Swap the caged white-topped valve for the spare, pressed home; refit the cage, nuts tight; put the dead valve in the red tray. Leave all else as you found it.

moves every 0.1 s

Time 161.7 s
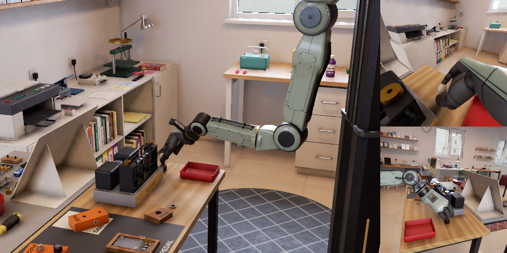C519 R472689714443582497495500600019t519529648i520583650m508553589r487548580e586640645

Rt500503500i500495500
Rt500503500i500495500
Rt500504500i501495500
Rt500504500i501495500
Rt500501500i500498500
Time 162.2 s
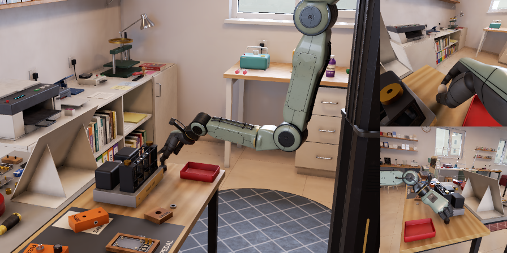C519 R472688714443582497495500600012t519533649i521577651m508553589r487548580e586640645

Rt500504499i500495499m500500499r500500499
Rt501510497i501489496m500499496r500500496
Rt501515496i502485495
Rm500500496r500500496
Rt501515496m500500496r500500497
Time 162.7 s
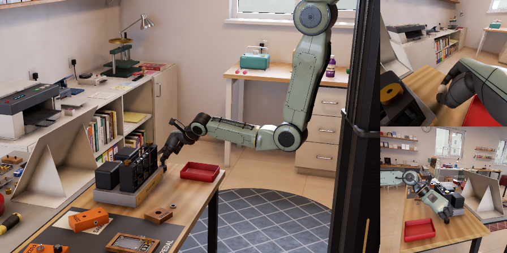C519 R472689714443582497495500600010t519534648i521575650m508552585r487549575e586640645

Rt502515496m500500496r500500497
Rm500500496r500500497
R500499500i502486496m500500496r500501497
R500491500
R502482500500499499500m500500497r500501497
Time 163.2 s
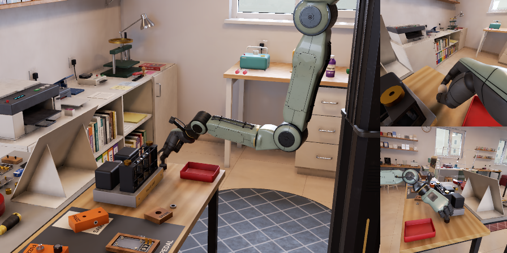C519 R472686714443582497495500600010t519535648i521575650m508552579r487550571e586640645

R510475498500498496500
R519473497501497491500m500501498r500501498
R528482496502496487500
R534493496502494484500m500501499r500502499
R536498495502494483500
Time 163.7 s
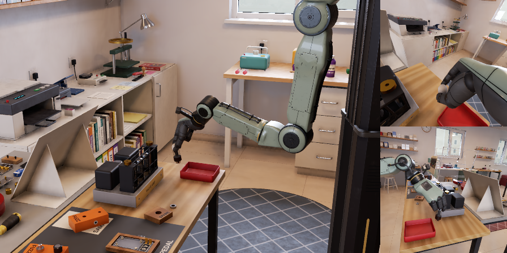C519 R487677713462592497487498599010t519535648i521575650m508554576r487551568e590641643

R536499495502494482500
R536500495502494482500
R536500495502494483500
R533500495502494484500
R529501496502495486500
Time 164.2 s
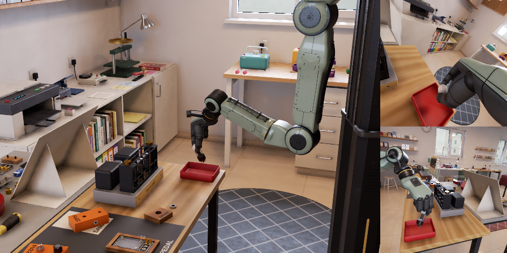C519 R507677710491600499476499597011t519535648i521575650m509554576r487552568e595641640

R520502497501497489500
R512504498500498493500
hold
R502501500
hold
hold
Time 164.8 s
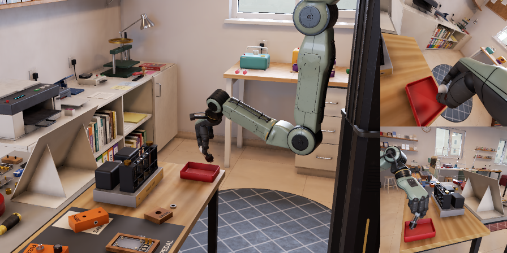C519 R512678710500600500473500596011t519535648i521575650m509554576r487552568e597641639

R500508498t503513497i502487496
R500516497t503511498i502489497
R501521498t502510498i501490498
R501521499t501509498i501491498
R500518500t501508498i501491498
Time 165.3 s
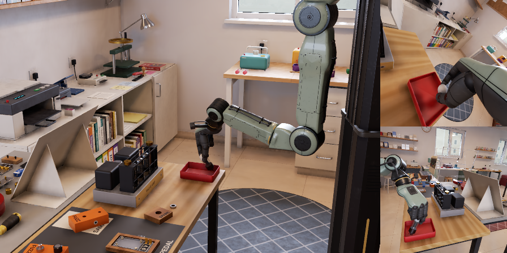C519 R513688709500600499473501596011t520534648i521576650m509554576r487552568e598641638

R498514500501500500500i501492497
R494512498
R489512497t501507498i501493498
R489514498
R492516498
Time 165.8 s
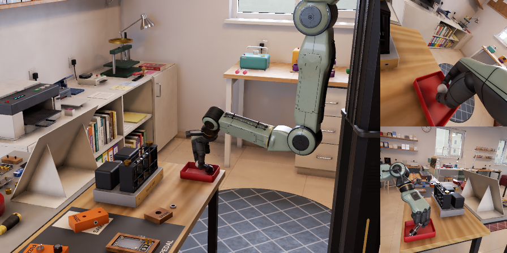C519 R509694708500600500473500596011t521535648i521576650m509554576r487552568e597641639

R497515498t500506499
R500513500
R501511500
R501508500t500505499i501495499
R501505500t500502500i500498500
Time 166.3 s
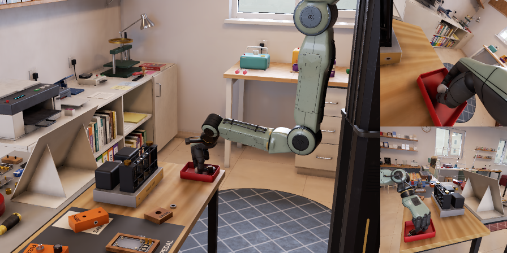C519 R508701708500600500473500596011t520534648i521576650m509554576r487552568e596641639

Rt500499500i500501500
hold
Rt500499500i500501500
Ri500501500
Rt500497500i499503500
